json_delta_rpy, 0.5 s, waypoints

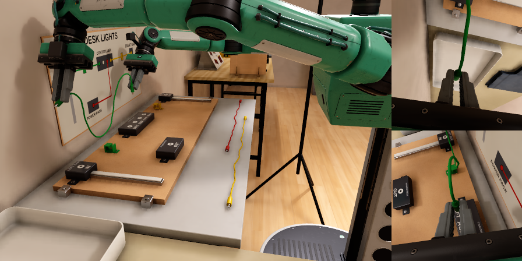R 771 36 185, 8 70 -71, 99 -12 0, 10. L 773 421 249, -2 51 -86, -100 -4 0, 10. Base. Camera 331 992 425, 20 -90 -37, -98 -22 -1

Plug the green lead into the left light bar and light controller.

{"right": {"position": {"x": -12.0, "y": 0.3, "z": -7.1}, "rotation": {"roll": -0.7, "pitch": -0.1, "yaw": 0.5}, "grip": 0.00}, "left": {"position": {"x": -11.4, "y": 0.4, "z": -6.3}, "rotation": {"roll": 0.6, "pitch": 0.1, "yaw": -0.1}, "grip": 0.00}, "base": {"forward": 0.3, "left": 0.5, "turn_left": 0.0}}
